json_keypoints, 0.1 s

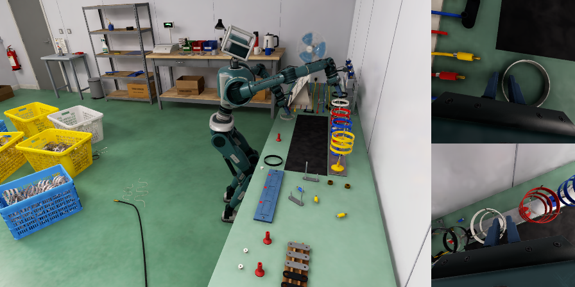R 683 -149 277, 43 -23 -87, -42 -91 4, 15. L 429 193 16, 47 -16 -86, -33 -94 0, 22. Base. Camera 81 -1915 887, -10 88 -47, 99 8 -6
{"right": {"points": [632.0, -121.3, 381.8, 690.6, -133.3, 276.3, 675.9, -165.2, 277.6]}, "left": {"points": [372.3, 212.3, 119.6, 422.2, 172.8, 15.7, 436.2, 212.3, 15.9]}, "base": [0.0, 0.0, 0.000]}

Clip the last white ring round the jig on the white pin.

{"right": {"points": [631.9, -121.6, 381.5, 690.6, -133.7, 276.0, 675.8, -165.6, 277.3]}, "left": {"points": [372.2, 212.3, 120.6, 425.8, 183.1, 16.8, 432.5, 202.0, 16.8]}, "base": [-0.1, -0.2, 0.000]}
